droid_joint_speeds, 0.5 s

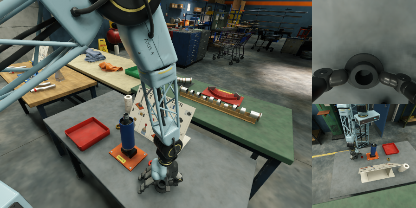R joints 40 52 1 115 -5 13 -149, 494 -354 21, -1 1 -100, -40 92 1, 49, tips 0 -37 159, 30 100 174, 0 35 161, -30 103 173. Torso joints 585. Base. Camera 136 -439 702, 79 30 -54, 38 -92 4

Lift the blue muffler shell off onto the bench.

[0.01, -0.12, 0.02, 0.04, -0.02, 0.08, 0.01, 0.67, 0.000, 0.000, 0.000, 0.000, 0.039, -0.026, 0.000, 0.000, 0.000, 0.000, 0.024, -0.018, 0.000, 0.000, 0.000, 0.000]
